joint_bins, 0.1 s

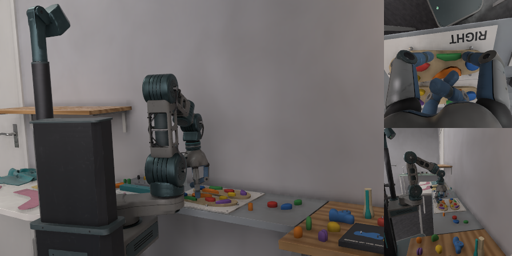R joints 65 -64 -10 135 4 54 -25, 376 -168 43, 1 -4 -100, 93 37 -1, 13, tips 0 -56 158, 55 0 158, 0 -23 98, 16 0 129. Torso joints 504. Base. Camera -1170 -703 464, 94 33 -11, 33 -94 -5

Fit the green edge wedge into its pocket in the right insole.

130 126 124 124 128 135 111 21 128 128 128 128 128 128 128 128 128 128 128 128 128 128 128 128
